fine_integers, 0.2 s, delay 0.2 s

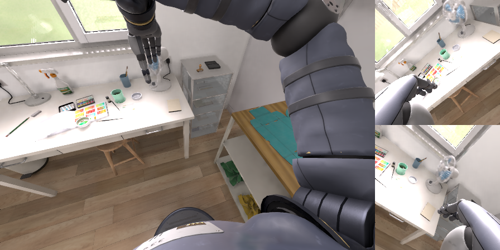R 509 10 1247, 0 0 -100, 100 0 0, 96, tips 15 -12 123, 21 106 124, 4 106 125, -13 107 122, -28 104 102. L 384 376 1230, 0 0 -100, -100 0 0, 96, tips 15 12 123, 21 -106 124, 4 -106 125, -13 -107 122, -28 -104 102. Base. Head -14 50. Camera 125 -18 1423, 62 -16 -77, -24 -97 0
50866,970,124679,22212,22209,2,9600,1494,-1203,12307,2112,10563,12425,394,10632,12533,-1255,10667,12163,-2815,10435,10223,38367,37601,122965,-22215,22212,-9,9600,1503,1197,12309,2110,-10566,12424,401,-10620,12530,-1255,-10691,12154,-2815,-10437,10222,0,0,0,-2440,8719

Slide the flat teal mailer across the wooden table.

50869,947,124653,22215,22214,0,9600,1492,-1200,12307,2112,10562,12425,393,10631,12533,-1256,10666,12164,-2816,10434,10224,38361,37589,122968,-22216,22214,-1,9600,1503,1198,12309,2110,-10566,12424,401,-10619,12530,-1255,-10691,12154,-2815,-10437,10222,12477,-3,-13,-2433,8717
